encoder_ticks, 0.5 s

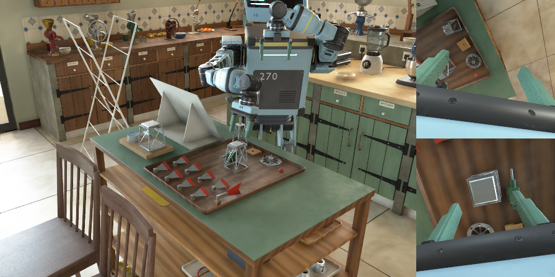R joints 96 24 -79 64 -114 95 -94, 627 -234 1048, 17 -20 -96, -75 -66 0, 81. L joints 124 -2 -69 77 -70 113 -93, 361 -64 1306, 0 0 -100, 0 100 0, 110. Torso joints 502. Base. Camera 2186 -344 1692, -92 -1 -40, -1 100 -1
3141,2321,1153,2773,752,3131,981,81,3464,2026,1259,2923,1248,3335,993,110,502,0,0,2048

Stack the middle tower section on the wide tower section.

3101,2303,1135,2701,732,3064,952,82,3464,2025,1259,2923,1248,3335,993,110,502,0,0,2048
